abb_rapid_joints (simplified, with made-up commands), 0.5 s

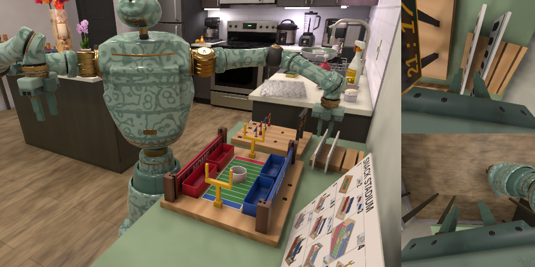R joints 109 59 -79 115 -126 132 115, 432 -272 272, 0 0 -100, -96 26 0, 46. L joints 77 101 -84 73 126 -90 -38, 282 714 102, 0 0 -100, 58 81 0, 25. Torso joints 284. Base. Camera 1262 154 566, -91 6 -41, 6 100 0
T_ROB_R: MoveAbsJ [109.3,58.9,-79.0,115.3,-125.5,132.2,115.4], v10, fine, tool0;
T_ROB_R: g_MoveTo 45.7;
T_ROB_L: MoveAbsJ [76.7,101.5,-84.1,73.5,125.9,-89.9,-38.1], v10, fine, tool0;
T_ROB_L: g_MoveTo 24.6;
Set_torso [283.6];
Set_base [0.0,0.0,0.0];

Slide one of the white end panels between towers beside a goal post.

T_ROB_L: MoveAbsJ [75.5,100.3,-86.7,73.1,125.2,-85.1,-39.6], v50, fine, tool0;
T_ROB_L: g_MoveTo 0.0;
Set_base [-0.1,0.1,0.0];
